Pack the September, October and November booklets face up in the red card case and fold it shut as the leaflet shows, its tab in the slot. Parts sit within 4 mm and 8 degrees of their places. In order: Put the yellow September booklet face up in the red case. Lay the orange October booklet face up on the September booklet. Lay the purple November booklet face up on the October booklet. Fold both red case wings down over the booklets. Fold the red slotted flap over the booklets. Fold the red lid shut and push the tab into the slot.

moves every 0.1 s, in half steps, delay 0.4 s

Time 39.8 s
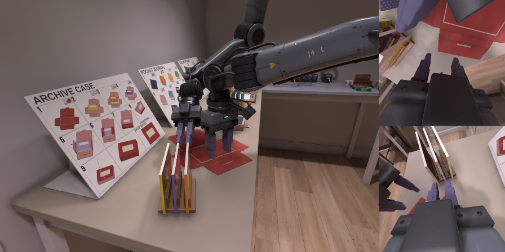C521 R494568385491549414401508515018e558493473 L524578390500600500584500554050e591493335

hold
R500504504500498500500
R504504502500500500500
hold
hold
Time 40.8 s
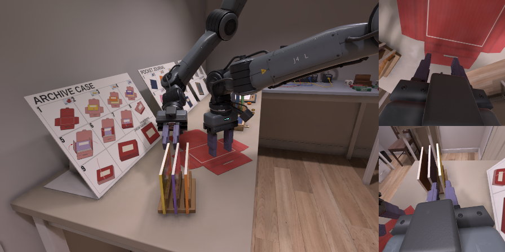C521 R488567380498539408400500502018e534484464 L525580395500600500585500553050e588493337

R498512478
R499508482500500500496
R499506491
R501502497501500502496
hold
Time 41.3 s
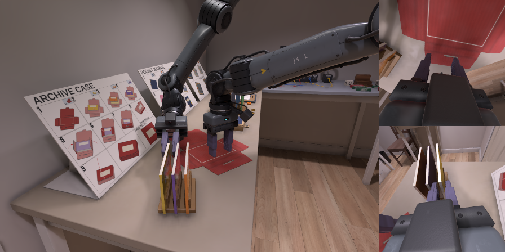C521 R487570372499539408400501502017e527477453 L525580394500600500585500553050e588493337

R500500500500500500496
hold
R500500500500500500497
R500500500500500500497
hold
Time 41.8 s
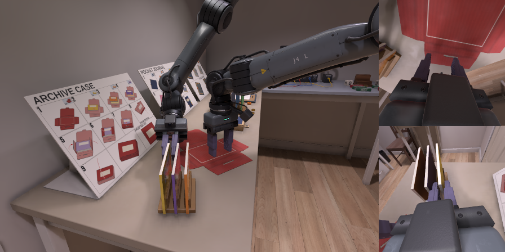C521 R487570372498539408400500502012e527477451 L525580395500600500585500553050e588493337

R500500500500500500497
hold
hold
R503490505499500498505e513518534
R503476512e534534564
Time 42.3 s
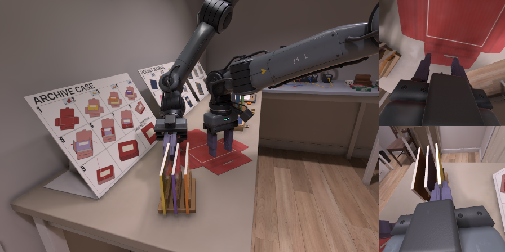C521 R487570372498539408400500502005e527477451 L525580395500600500585500553050e588493337

R502468522e546538565
R498468536498500501500e548532564
R499474557e543526572
R502480576e537518573
R503484582499502498500e531510568
